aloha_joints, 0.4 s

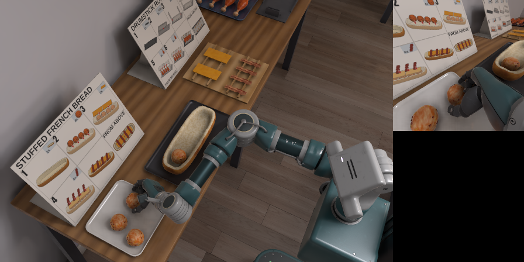R joints 92 1 -103 83 -138 89 -21, 641 138 29, 54 34 -77, 54 -84 1, 43, tips 15 7 124, 15 86 126, 6 43 74, -10 40 66, -21 40 59. Torso joints 594. Base. Camera 227 545 1212, 25 -52 -82, -88 -47 3
[1.604, 0.018, -1.803, 1.449, -2.409, 1.551, -0.368, 0.45, 0.015, 0.007, 0.124, 0.015, 0.086, 0.126, 0.006, 0.043, 0.074, -0.010, 0.040, 0.066, -0.021, 0.040, 0.059, 0.594, 0.000, 0.000, 0.000]

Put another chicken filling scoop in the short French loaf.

[1.605, 0.019, -1.802, 1.450, -2.408, 1.551, -0.367, 0.24, 0.015, 0.021, 0.125, 0.015, 0.071, 0.126, 0.006, 0.044, 0.073, -0.010, 0.040, 0.066, -0.022, 0.040, 0.059, 0.594, 0.000, 0.000, 0.000]
